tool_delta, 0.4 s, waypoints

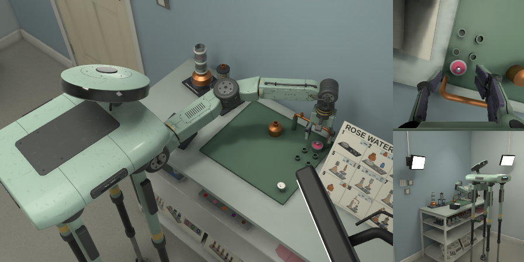R 396 1350 1145, 0 100 0, -91 0 42, 72. Base. Camera 1442, -5 75 66, 100 7 0

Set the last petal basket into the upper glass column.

R499499529500500499457 B500500500
